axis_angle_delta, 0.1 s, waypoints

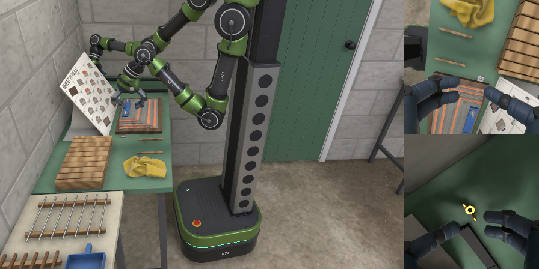R 624 -503 838, 0 -1 -100, -54 -84 1, 32, tips 0 -25 129, 12 24 130, -12 25 130. L 444 76 980, 1 0 -100, 100 3 1, 33, tips 0 25 129, 12 -24 131, -12 -24 130. Base. Camera 437 1182 1583, -22 -80 -56, -97 23 5

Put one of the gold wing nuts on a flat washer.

right position: 0.4 0.0 -0.9; gripper: 3.3; thumb: 0.0 0.0 0.0; index: 0.0 0.0 0.0; middle: 0.0 0.0 0.0
left position: 0.1 0.0 0.0; rotation: 0.83 -0.42 -0.36 0.1; gripper: 3.2; thumb: 0.0 -0.1 0.0; index: 0.0 0.0 0.0; middle: 0.0 0.0 0.0
base: 0.0 0.0 0.0
